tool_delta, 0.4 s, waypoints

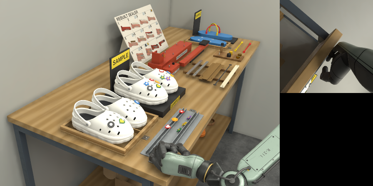R 95 631 805, -26 -3 96, -96 0 -26, 12, tips 23 33 129, 24 75 131, 8 52 83, -13 50 74. Base. Camera 644, 1 47 88, 100 -2 0

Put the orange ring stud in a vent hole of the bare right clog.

R479499500489547491510t499495500i498509499m499500507r500499505 B500500500
